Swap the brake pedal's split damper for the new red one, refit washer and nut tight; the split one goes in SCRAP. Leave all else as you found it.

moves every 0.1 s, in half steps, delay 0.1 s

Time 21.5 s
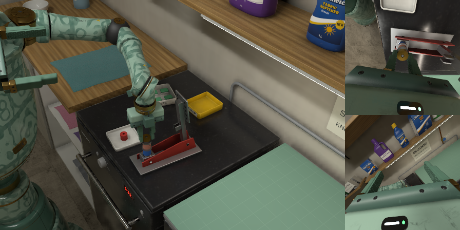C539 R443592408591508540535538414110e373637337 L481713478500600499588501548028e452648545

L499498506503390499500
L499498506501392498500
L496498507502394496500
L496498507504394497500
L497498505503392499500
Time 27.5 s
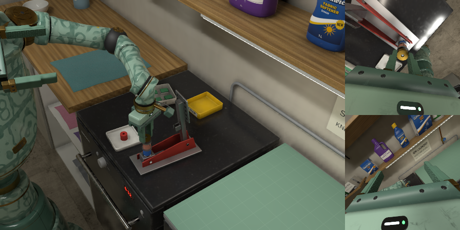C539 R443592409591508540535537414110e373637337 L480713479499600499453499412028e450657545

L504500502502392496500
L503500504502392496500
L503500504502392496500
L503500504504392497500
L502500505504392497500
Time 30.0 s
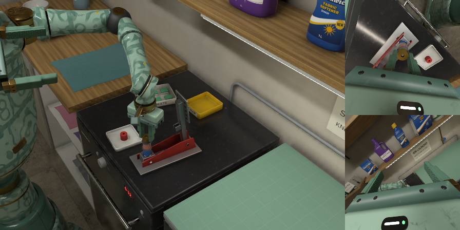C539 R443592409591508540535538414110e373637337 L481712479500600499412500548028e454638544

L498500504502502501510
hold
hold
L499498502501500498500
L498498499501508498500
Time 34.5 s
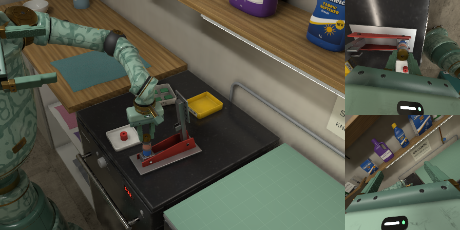C539 R443592409591508540535537414110e373637337 L480713479499600500415499447028e450658544

L500500500499392497500
L501500503502392496500
L501500503502392496500
L501500503502392496500
L501500503502392496500
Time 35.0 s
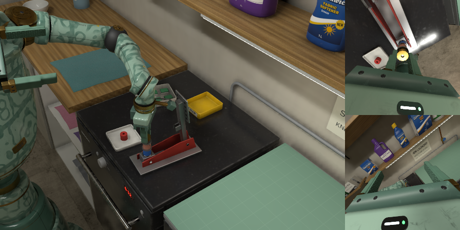C539 R443592409591508540535538414110e373637337 L480713479499600499491499400028e450655545

L501500503502390496500
L503500504503392499500
L502500505503392499500
L502500505502390496500
L502500505501392498500
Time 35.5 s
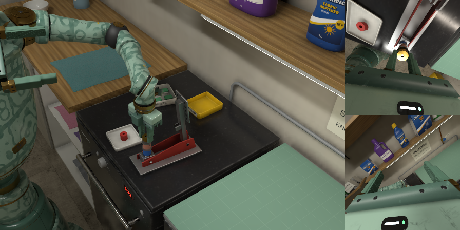C539 R443592408591508540535538414110e373637337 L480713478500600499581500442028e451652545

L501500507501392498500
L499500506503392499500
L499500506503392499500
L499500506502390496500
L499500506504390497500
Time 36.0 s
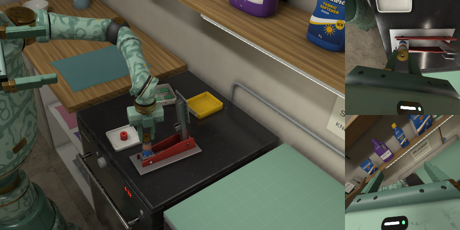C539 R443592408591508540535538414110e373637337 L481713478500600499592501540028e452648545

L499500506503394499500
L499500506501392498500
L498500508502390496500
L496500507504394497500
L497500505503392499500
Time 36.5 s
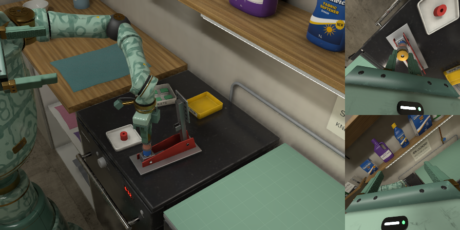C539 R443592408591508540535538414110e373637337 L481712479500600499514501599028e453644545

L497500505503390499500
L497500505503392499500e505474496
L497500505503394499500
L497500505503400499500
L497500505503436499500
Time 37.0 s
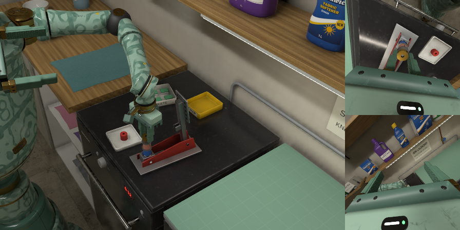C539 R443592409591508540535538414110e373637337 L481712479500600499422501563028e454639544

L497500505503480499500
hold
hold
L498500504502500501510
hold
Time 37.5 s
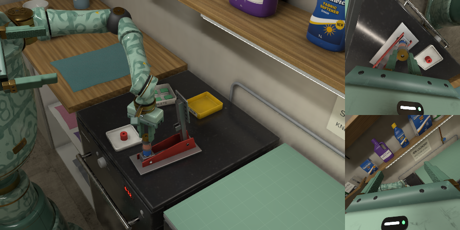C539 R443592409591508540535538414110e373637337 L481712479500600499412500548029e454637543

hold
hold
L500498500500526500500
L500498500500570500500
L499500502500598500500
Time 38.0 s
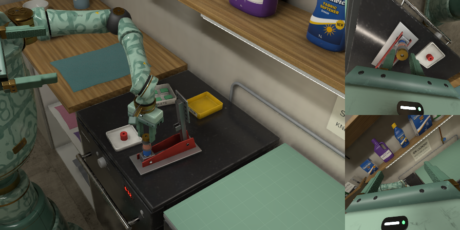C539 R443592409591508540535537414110e373637337 L481712479500600500420500561038e454638543

L499500502499606502500
L498500499501610503500
L498498499501608503500
L498498499499608502500
L500500500499608502500
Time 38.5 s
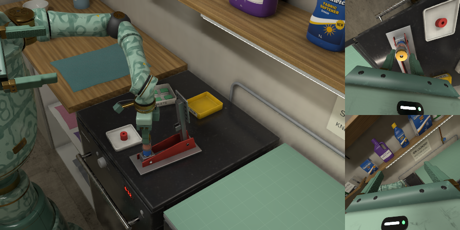C539 R443592409591508540535537414110e373637337 L481712479500600500509500600038e454642544

L500500500500608500500
L500500500502608501500
L500500500501608503500
L498500499501608503500
L498498499499608502500
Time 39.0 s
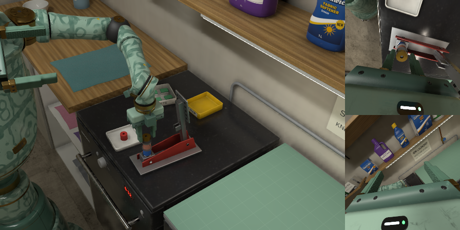C539 R443592409591508540535537414110e373637337 L481713479500600500590500543038e453646545

L498498499499608502500
L499500502499608502500
L499500502500608500500
L500498500500606500500
L498500499501606503500
